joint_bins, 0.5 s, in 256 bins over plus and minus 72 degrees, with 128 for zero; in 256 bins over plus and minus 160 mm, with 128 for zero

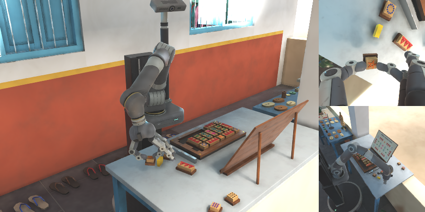R joints 10 34 -40 88 12 85 -137, 563 -312 968, 14 19 -97, 59 77 24, 24, tips 0 -26 158, 30 98 175, 0 22 160, -30 101 173. Torso joints 667. Base. Camera 1557 -843 1652, -80 47 -36, 51 86 -2

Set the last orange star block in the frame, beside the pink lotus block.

128 128 128 128 128 128 128 17 128 128 128 128 127 128 128 128 128 128 126 129 128 115 128 128
